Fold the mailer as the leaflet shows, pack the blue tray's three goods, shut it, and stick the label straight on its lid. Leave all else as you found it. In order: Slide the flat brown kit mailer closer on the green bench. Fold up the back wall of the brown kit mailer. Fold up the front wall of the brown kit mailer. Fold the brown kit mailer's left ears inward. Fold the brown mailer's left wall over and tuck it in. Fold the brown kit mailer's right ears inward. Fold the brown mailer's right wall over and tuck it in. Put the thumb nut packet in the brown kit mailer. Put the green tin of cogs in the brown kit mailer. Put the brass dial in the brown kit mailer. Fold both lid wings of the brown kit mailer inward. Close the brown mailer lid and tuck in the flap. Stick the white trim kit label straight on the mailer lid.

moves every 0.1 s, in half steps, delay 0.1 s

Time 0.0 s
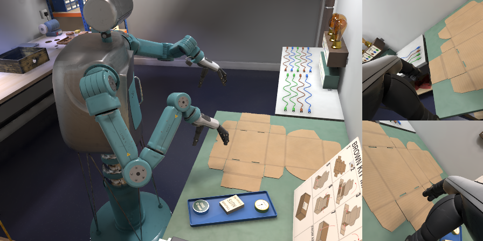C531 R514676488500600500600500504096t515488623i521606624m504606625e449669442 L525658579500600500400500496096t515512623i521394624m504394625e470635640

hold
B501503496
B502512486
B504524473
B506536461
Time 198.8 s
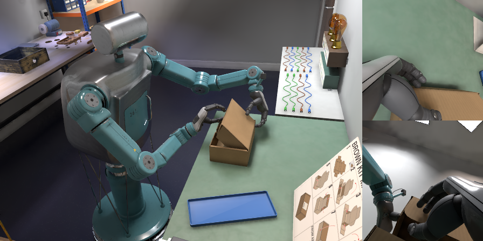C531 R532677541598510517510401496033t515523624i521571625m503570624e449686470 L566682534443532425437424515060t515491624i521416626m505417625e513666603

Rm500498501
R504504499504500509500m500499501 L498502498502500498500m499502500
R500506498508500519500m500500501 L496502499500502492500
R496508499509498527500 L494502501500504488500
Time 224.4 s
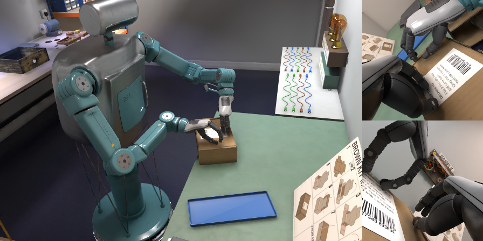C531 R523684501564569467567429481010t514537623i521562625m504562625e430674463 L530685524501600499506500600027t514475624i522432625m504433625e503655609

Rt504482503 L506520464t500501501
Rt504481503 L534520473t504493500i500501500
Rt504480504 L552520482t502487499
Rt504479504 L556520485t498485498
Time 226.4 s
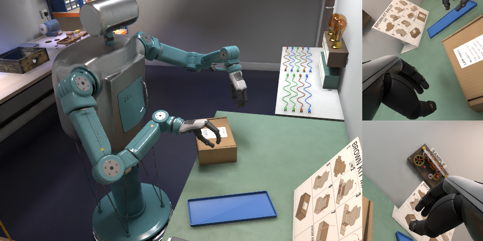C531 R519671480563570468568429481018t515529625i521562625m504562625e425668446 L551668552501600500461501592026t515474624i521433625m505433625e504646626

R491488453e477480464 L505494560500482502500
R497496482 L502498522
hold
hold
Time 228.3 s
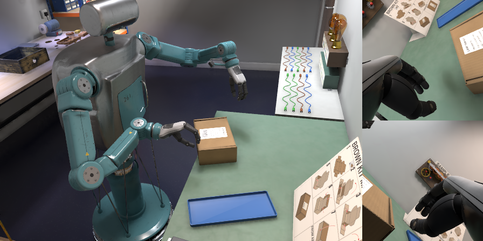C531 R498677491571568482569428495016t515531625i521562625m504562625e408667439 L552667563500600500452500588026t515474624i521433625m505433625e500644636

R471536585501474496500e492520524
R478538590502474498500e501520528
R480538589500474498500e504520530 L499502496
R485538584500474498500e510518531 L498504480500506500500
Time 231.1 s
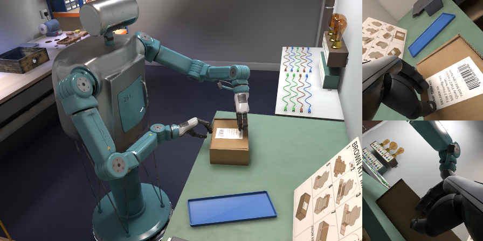C531 R514695531575565509563425520016t515531625i521562625m504563626e424675459 L549682520500600500495500600026t515474624i521433625m505433625e509648600

L488530500
L467516506
L447518510m499500500
L441518511t504501501
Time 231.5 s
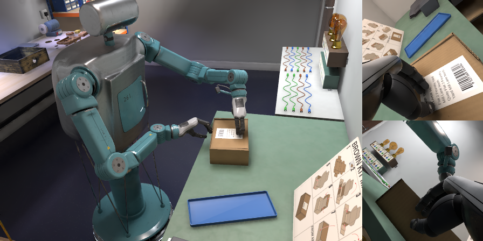C531 R514695531575565509563425520016t515531625i521562625m504563626e424675459 L546685520501600499496501600025t512473624i521433625m505433625e507651600

L441518511i501499501
Rm501500500 L441516513t504502501
L439520513i501499500m500499501
L439520513t505503501
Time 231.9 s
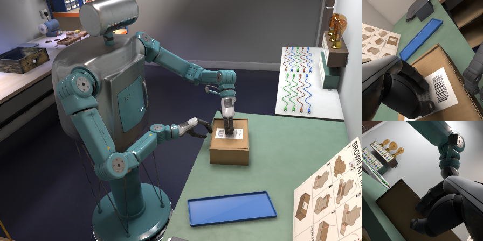C531 R514695531575565509563425520016t515531625i521562625m504563626e424675459 L534685522501600499496501600024t514473624i521434625m504433625e504655607

L451510509
Rm500500499 L473494507t505504501i500499500m501500500
L513484493t504504501
Rm499500500 L564482474t500501500
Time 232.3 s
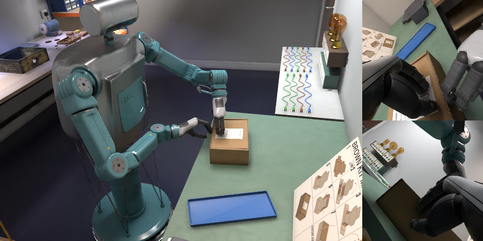C531 R514695531575565509563425520016t515531625i521562625m505562625e424675459 L527685524500600500496500600027t517475625i522432625m504433625e501657611

L594490460t498499500i500501500
L604494456
L581504467t498499499
L539520482
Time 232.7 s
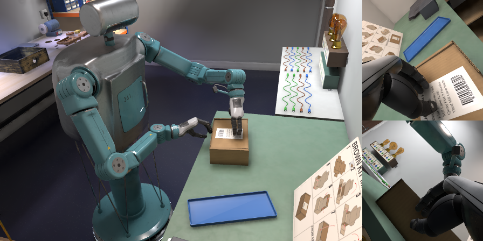C531 R514695531575565509563425520016t515531625i521562625m504562625e424675459 L546683515499600500496500600027t516474625i521433625m505433625e507651598

L500526498
L469518506
L449516512
L441518513t502501501i500499500m499499501
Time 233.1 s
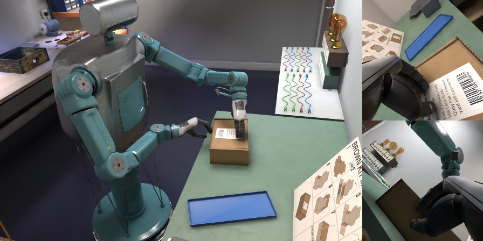C531 R514695531575565509563425520016t515531625i521562625m504562625e424675459 L545685515501600499496501600025t513473623i521434625m505433625e507650596

L441518513t502499500i500501500m499500500
Rm501501501 L439516511t501494499i500504499m500501500
L439518511t503492499i500506499m500502500
L439518511t503495500i500503500
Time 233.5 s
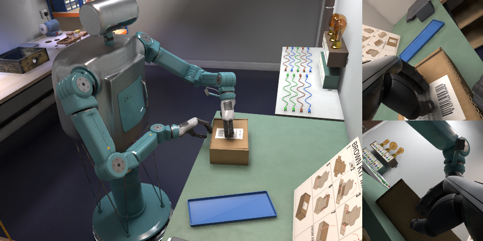C531 R514695531575565509563425520016t515531625i521562625m504562625e424675459 L533686517501600499496501600019t513469623i521436624m504435624e504655602

L451516511t502499500
L473516507t502503501i500497501m500498501
Rm499501500 Lt501505501i500496501
Lt501505502
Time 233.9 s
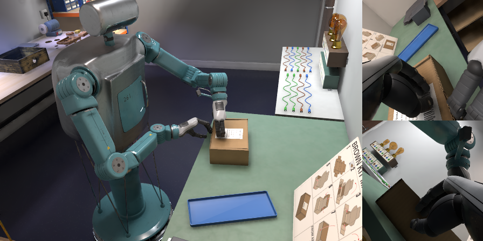C531 R514695531575565509563425520016t515531625i521562625m504562626e424675459 L526686518501600499496501600013t514465622i521439624m504436624e502658606

Lt501506502i500495501m500497501
L494512503
L498496502t501507502
R500500500 L503478506502498502500
R490496502 L514456522500490500500
R478490500 L525444544500482500500t500503500i500498500m500499500
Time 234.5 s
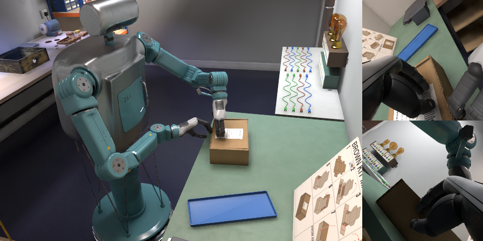C531 R514695531575565509563425520016t515531625i521562625m504563626e424675459 L526684518500600500495500600022t515471624i521435625m504434625e502657606

R468474484m500499500 L531446559500480500500
R468458461e483482450 L533454565500478500500
R472450446e482472438 L530468574500478502500
R475448442e478468437 L530480582500478502500
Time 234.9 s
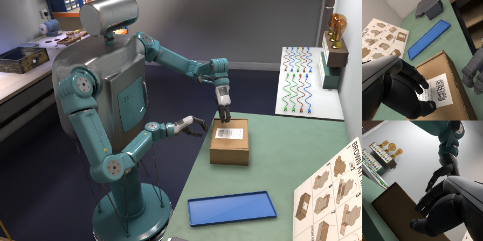C531 R508690527575565509563425520016t515531625i521562625m504563626e421674453 L532673529500600499481501598026t515474624i521433625m504433625e504653614

R481452432e476464435 L529486588502478500500
R490456423e473456432 L529488588502476500500e481478573
R495458418e471450430 L529486588500476500500
R494462424e470448438 L528486582500478500500
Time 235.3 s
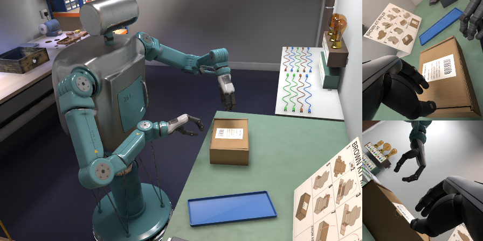C531 R504679513575565509563425520016t515531625i521562625m504562626e416666439 L539669548500600500465500594026t515474624i521433625m504433625e501649629

R495476452 L516492552
L506498519
R502500498 L502502502
hold
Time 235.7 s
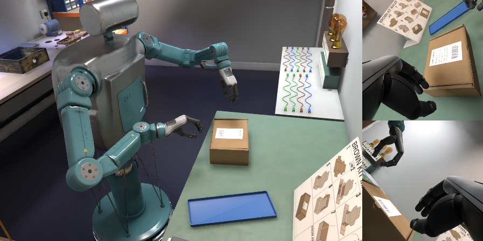C531 R502674502575565509563425520016t515531625i521562625m504562626e411658431 L542667559500600500456500590026t515474624i521433625m504433625e498646638

hold
hold
hold
hold
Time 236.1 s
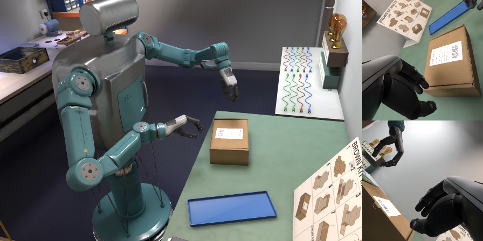C531 R503674502575565509563425520016t515531625i521562625m504562626e411658431 L542667559500600500456500590026t515474624i521433625m504433625e498646637

hold
hold
hold
hold
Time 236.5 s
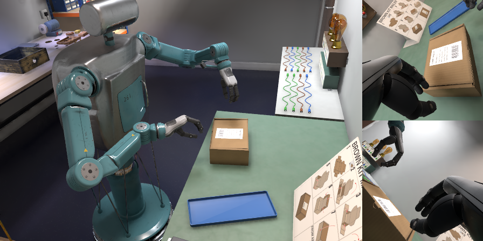C531 R503674502575565509563425520016t515531625i521562625m504562626e411658431 L542667559500600500456500590026t515474624i521433625m504433625e498646637

done
